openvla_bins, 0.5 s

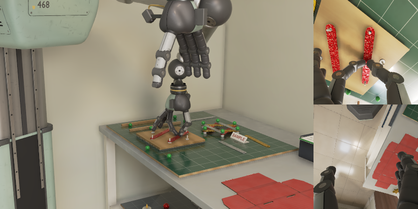R 46 -61 803, 0 97 24, 59 -19 78, 126, tips 0 -75 145, 23 74 147, 0 74 147, -23 74 147. L 78 101 1453, 0 97 23, 85 12 -51, 1, tips 0 11 145, 23 -92 137, 0 -7 146, -23 -92 137. Base. Camera 487, 0 -97 -24

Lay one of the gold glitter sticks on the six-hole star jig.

128 128 128 128 128 128 255 128 128 128 128 128 128 128 128 128 128 128 128 128 129 128 128 128 128 25 128 132 128 128 123 124 128 123 128 128 123 124 128 128 128
